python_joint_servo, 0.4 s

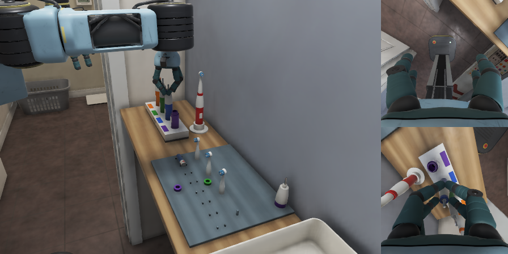R joints 92 43 -97 88 93 -86 -75, 518 -209 153, -4 0 -100, -51 86 1, 0, tips 19 -6 131, 19 8 131, -19 17 131, -19 -19 131. L joints 101 11 -80 116 -74 96 16, 283 -35 278, 0 0 -100, 0 -100 0, 112, tips 19 66 131, 19 -66 131, -19 -66 131, -19 66 131. Torso joints 770. Base. Camera -175 -763 494, 73 48 -48, 56 -83 2
right.servo_j([1.612, 0.748, -1.696, 1.542, 1.624, -1.503, -1.314])
right.gripper.move(0.000)
right.move_thumb(0.019, -0.006, 0.131)
right.move_index(0.019, 0.008, 0.131)
right.move_middle(-0.019, 0.017, 0.131)
right.move_ring(-0.019, -0.019, 0.131)
left.servo_j([1.770, 0.198, -1.389, 2.018, -1.297, 1.683, 0.283])
left.gripper.move(0.112)
left.move_thumb(0.019, 0.066, 0.131)
left.move_index(0.019, -0.066, 0.131)
left.move_middle(-0.019, -0.066, 0.131)
left.move_ring(-0.019, 0.066, 0.131)
torso.move(0.770)
base.move(0.000, 0.000, 0.000)

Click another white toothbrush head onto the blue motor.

right.servo_j([1.650, 0.762, -1.671, 1.553, 1.651, -1.554, -1.308])
right.gripper.move(0.023)
right.move_thumb(0.019, -0.020, 0.131)
right.move_index(0.019, 0.019, 0.131)
right.move_middle(-0.019, 0.020, 0.131)
right.move_ring(-0.019, -0.020, 0.131)
